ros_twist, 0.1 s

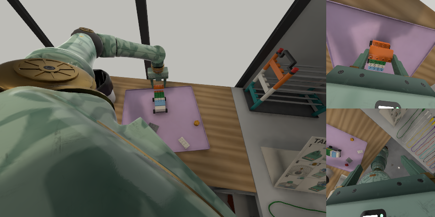R 390 -130 522, 0 0 -100, 0 -100 0, 110. L 432 466 138, 0 -1 -100, 79 -62 0, 62. Base. Head 47 56. Camera 87 53 685, 38 41 -83, 73 -68 0

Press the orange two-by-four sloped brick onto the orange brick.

right_twist: {linear: {x: 0.000, y: 0.000, z: 0.000}, angular: {x: 0.00, y: 0.00, z: 0.00}}
right_gripper: {position: 0.110}
left_twist: {linear: {x: -0.006, y: 0.000, z: -0.031}, angular: {x: 0.00, y: 0.00, z: 0.00}}
left_gripper: {position: 0.051}
cmd_vel: {linear: {x: 0.000, y: 0.000}, angular: {z: 0.00}}
head: {pan: 0.00, tilt: 0.00}
